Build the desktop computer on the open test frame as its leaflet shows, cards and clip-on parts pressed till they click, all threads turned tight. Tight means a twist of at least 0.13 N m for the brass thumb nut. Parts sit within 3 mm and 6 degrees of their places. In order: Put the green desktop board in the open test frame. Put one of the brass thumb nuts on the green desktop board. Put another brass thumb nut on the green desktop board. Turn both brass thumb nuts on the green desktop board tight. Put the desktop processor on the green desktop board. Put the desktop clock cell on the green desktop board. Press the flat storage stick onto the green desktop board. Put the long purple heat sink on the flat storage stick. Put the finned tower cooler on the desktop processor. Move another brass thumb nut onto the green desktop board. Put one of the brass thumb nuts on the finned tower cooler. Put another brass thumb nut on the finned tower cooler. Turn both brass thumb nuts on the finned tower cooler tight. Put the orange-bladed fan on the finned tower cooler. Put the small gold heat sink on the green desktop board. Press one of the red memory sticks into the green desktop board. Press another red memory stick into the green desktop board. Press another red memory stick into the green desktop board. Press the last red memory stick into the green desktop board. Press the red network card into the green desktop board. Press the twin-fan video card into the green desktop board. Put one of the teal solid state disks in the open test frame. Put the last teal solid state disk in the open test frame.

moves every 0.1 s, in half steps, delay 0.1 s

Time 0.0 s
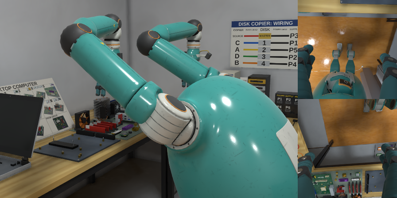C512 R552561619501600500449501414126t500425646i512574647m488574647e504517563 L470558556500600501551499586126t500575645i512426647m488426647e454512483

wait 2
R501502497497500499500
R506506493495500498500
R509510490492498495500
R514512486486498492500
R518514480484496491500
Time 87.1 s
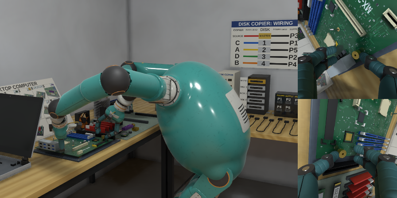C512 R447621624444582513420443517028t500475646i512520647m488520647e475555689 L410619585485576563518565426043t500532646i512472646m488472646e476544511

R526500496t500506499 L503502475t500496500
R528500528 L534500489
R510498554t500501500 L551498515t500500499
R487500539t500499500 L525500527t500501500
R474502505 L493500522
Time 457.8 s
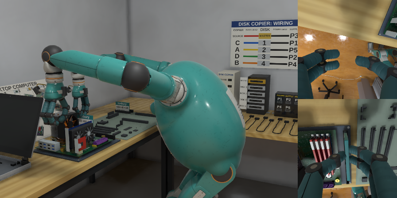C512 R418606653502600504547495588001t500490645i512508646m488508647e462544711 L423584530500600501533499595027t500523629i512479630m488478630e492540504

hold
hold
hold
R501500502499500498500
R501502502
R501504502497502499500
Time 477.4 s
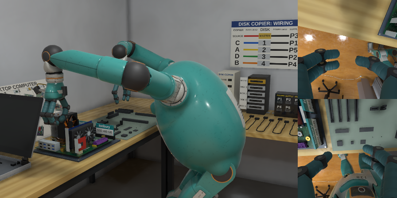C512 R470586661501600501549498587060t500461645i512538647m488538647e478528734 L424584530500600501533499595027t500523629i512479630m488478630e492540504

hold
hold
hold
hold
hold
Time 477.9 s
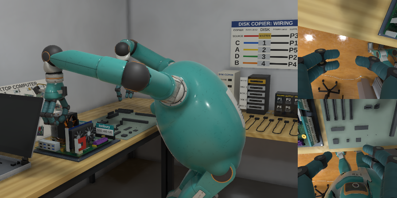C512 R472585661502600502549497587060t500461645i512538647m488538647e478528735 L423584530500600501533499595027t500523629i512479630m488478630e492540504

hold
hold
hold
hold
hold
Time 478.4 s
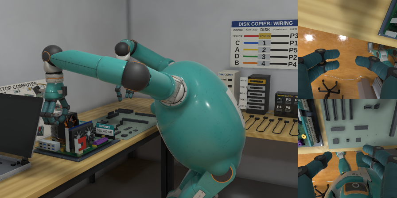C512 R472585661502600502549497587060t500461645i512538647m488538647e478528734 L423584530500600501533499595027t500523629i512479630m488478630e492540504

hold
hold
hold
hold
hold
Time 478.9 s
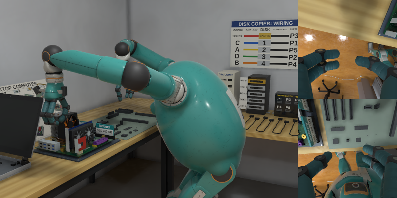C512 R472585661502600502549497587060t500461645i512538647m488538647e478528734 L423584530500600501533499595027t500523629i512479630m488478630e492540504

done
